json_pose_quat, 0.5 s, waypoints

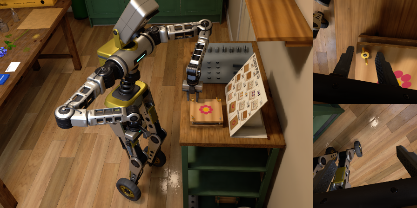R 300 -340 124, 0 0 -100, 0 -100 0, 110. L 353 132 72, 0 0 -100, 94 34 0, 40. Base. Camera 970 -1070 1253, -44 60 -67, 84 53 -8
{"right": {"position": [0.300, -0.340, 0.124], "rotation": [0.000, -1.000, 0.000, 0.000], "gripper": 0.110}, "left": {"position": [0.353, 0.132, 0.072], "rotation": [0.001, 0.573, 0.819, 0.000], "gripper": 0.040}, "base": [0.000, 0.000, 0.000]}

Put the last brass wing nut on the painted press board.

{"right": {"position": [0.299, -0.341, 0.124]}, "left": {"position": [0.351, 0.150, 0.101], "rotation": [0.001, 0.528, 0.849, 0.000]}}
